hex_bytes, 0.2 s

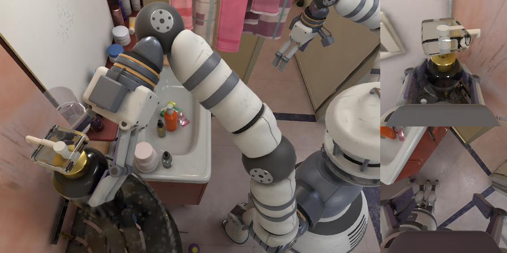R 365 571 584, 0 100 0, 77 0 64, 120. L -136 315 90, -44 41 -80, -87 -1 48, 69. Camera 897, 4 88 48, 100 -4 0

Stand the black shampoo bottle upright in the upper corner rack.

8007FF8008008008000006EA7FD8E682679B7F67DC
